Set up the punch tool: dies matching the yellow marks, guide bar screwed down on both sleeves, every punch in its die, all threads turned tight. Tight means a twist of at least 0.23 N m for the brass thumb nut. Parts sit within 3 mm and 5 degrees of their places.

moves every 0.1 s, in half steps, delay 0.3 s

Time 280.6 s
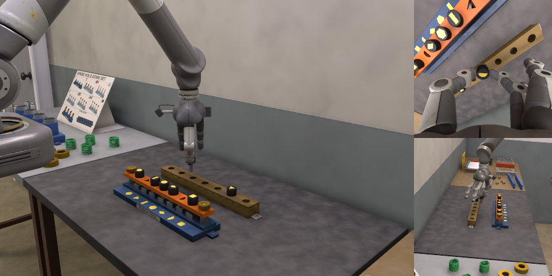C516 R488595532500600501510499600024t500475676i530595676m500522678r470599675e434451494

R490496399499558502500r500498501
R492504405499556502500
R495514423498546499500
R495522447498534499500
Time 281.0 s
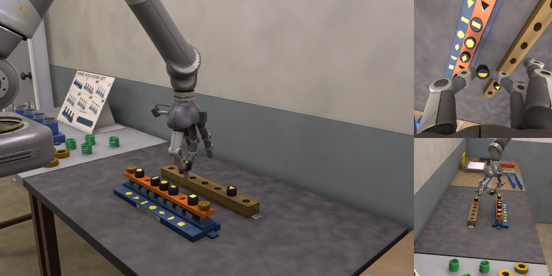C516 R486593509501600502552498585024t500475676i530595677m500522678r470596675e430445485

R498522475499518502500
R500516491
R500510500
R499506502
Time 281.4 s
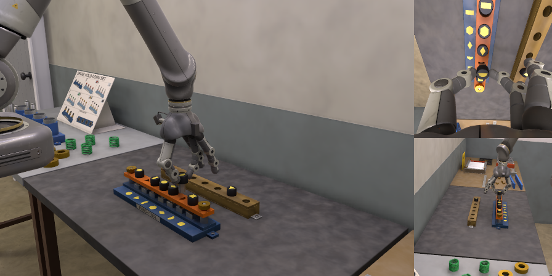C516 R485597497501600501573499568024t500475676i530595677m500522678r470594676e432445483

R499504502
hold
hold
R500498500
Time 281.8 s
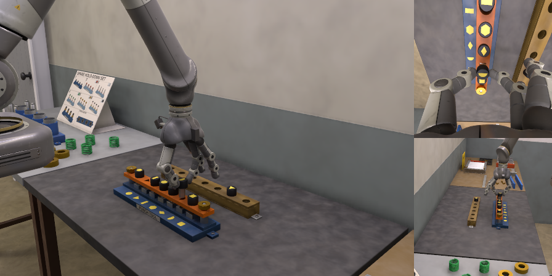C516 R485599497500600501573499568024t500475676i530595677m500522678r470594676e433446484

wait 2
R500500500
R500502500499500497500
hold
R498502499
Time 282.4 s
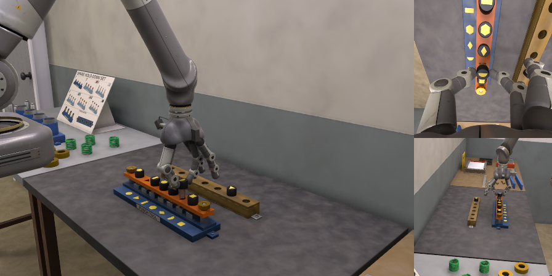C516 R485599497500600501573499568024t500475676i530595677m500522678r470594676e433447484

R501506498
R501508498
R500506500
hold
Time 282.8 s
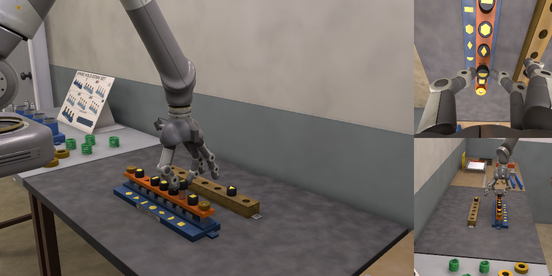C516 R485600496501600501573499568024t500475676i530595677m500522678r470594676e434447484

R500500500
hold
hold
hold
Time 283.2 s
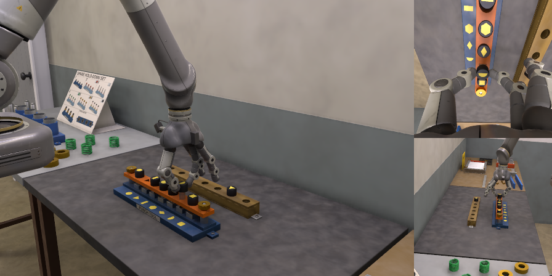C516 R485601496501600501573499568024t500475676i530595677m500522678r470594676e434448485

hold
hold
hold
hold
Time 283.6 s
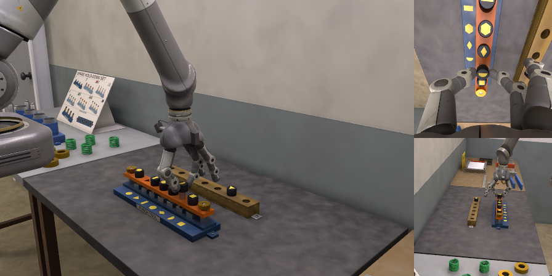C516 R485601496501600501573499568024t500475676i530595677m500522678r470594676e434448485

hold
hold
hold
hold
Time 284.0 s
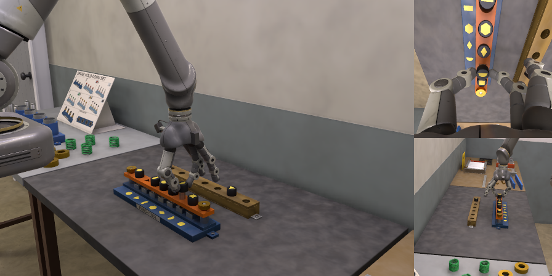C516 R485601496501600501573499568024t500475676i530595677m500522678r470594676e434448485

hold
R500502500
R500508500
R500514500
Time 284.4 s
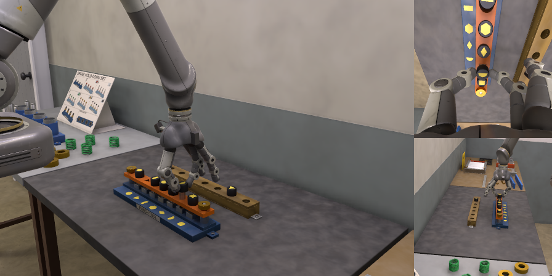C516 R485601496501600501573499568024t500475676i530595677m500522678r470594676e434448485

R500520500
R500520500
R500520500t500510497m500485495
R500512500t500503499m500495498
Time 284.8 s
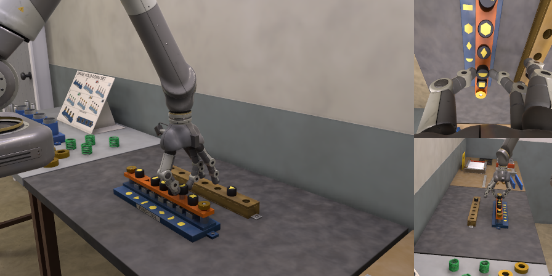C516 R485604496501600501573499568024t500475676i530595677m500522678r470594676e437449486

R500506500t500499500m500501500
Rt500498500m500502500
Rt500497500m500503500
Rt500496500m500503500
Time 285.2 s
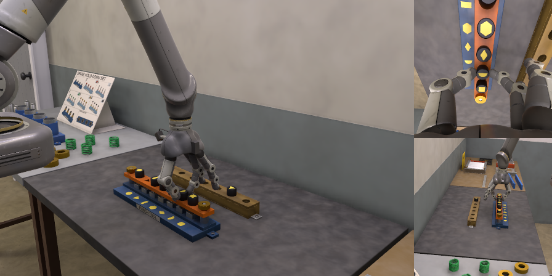C516 R485607497501600501573499568026t500474676i530595677m500523678r470594676e439451486

hold
Rt500498500i500507497m500503500r500507497
R498494499i500517491r500517491
R500484500i500521487r500517491
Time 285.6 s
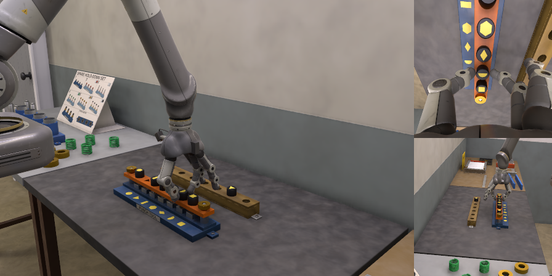C516 R486608497502600501573498568033t500470676i530595677m500526678r470594676e439451486

R504462502i500519487r500516490
R513442506500498500500t500497500i500512491m500504500r500515489
R533442519i500510492r500512490
R556458536499496502500t500497500m500503500r500509493
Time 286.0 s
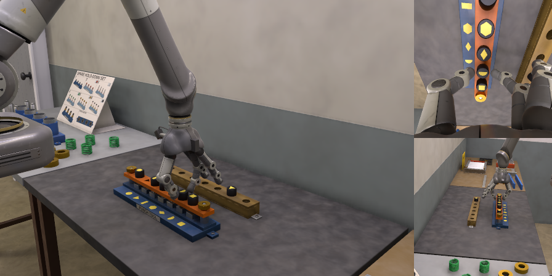C516 R486603497502600501573498568035t500470676i530614665m500528678r470611668e436449485

R574484546499496502500i500504496r500505496e523526528
R581504549499496502500i500502498e539540535
R580512551500496500500e546548534
R581514549500496500500
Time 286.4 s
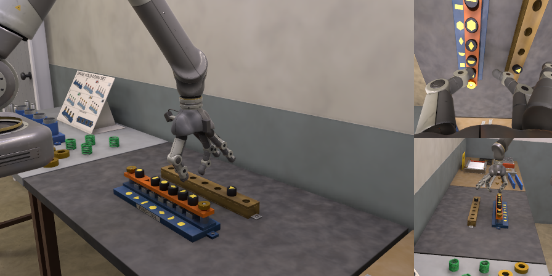C516 R497594503501600501571499570042t500467676i530623658m500531678r470624657e435449487

R574530546500496500500
R564548539501496498500
R540564524501496498500
R517568510
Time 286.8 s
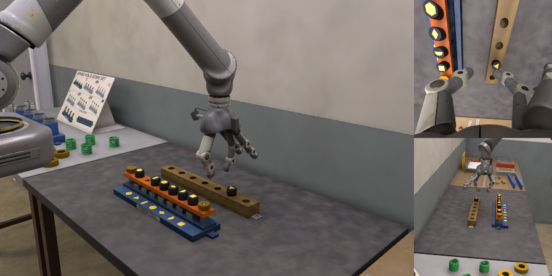C516 R516600515500600500569501573042t500467676i530625657m500532678r470625657e446461494

R505554502
R502534501t500504500m500495500
R498518499t500508500m500492500
R498508499t500504499i500499501m500494498r500499501
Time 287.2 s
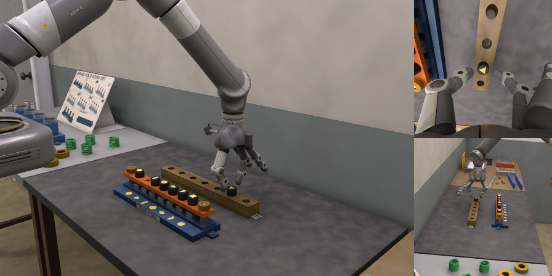C516 R520612518500600500568501574042t500467676i530625657m500532678r470625657e454472498

Rt500503500i500501500m500497500r500500499
Rt500505500m500495500
Rt500504500m500497501r500501499
Rt500504500m500496500
